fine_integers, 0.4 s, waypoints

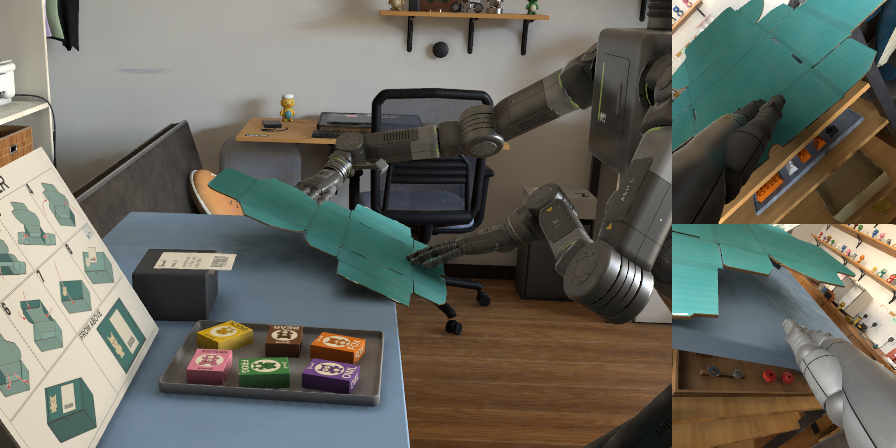R 614 -287 828, 20 30 -93, 52 77 36, 28, tips 55 104 75, 26 141 101, 4 153 102, -18 145 97, -39 121 88. L 313 5 809, 24 -5 -97, -95 20 -24, 31, tips 56 -104 74, 27 -143 97, 4 -155 100, -17 -145 98, -39 -121 88. Base. Camera 517 1486 1341, 2 -96 -27, -100 -3 3
61362,-28704,82834,8683,28616,5396,2810,5519,10380,7465,2642,14058,10065,441,15321,10215,-1766,14455,9737,-3929,12064,8820,31281,535,80939,-18774,23035,-2802,3057,5550,-10381,7450,2689,-14348,9687,418,-15528,9985,-1733,-14460,9760,-3938,-12054,8829,0,0,0

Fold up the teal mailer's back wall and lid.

62411,-23735,82754,8806,28589,5301,2827,5539,10376,7525,2682,14337,9703,443,15353,10180,-1752,14451,9771,-3975,12292,8514,31240,489,80829,-18829,23085,-2812,2910,5567,-10321,7531,2717,-14304,9722,398,-15162,10360,-1729,-14448,9774,-3943,-12269,8523,14,4,-3
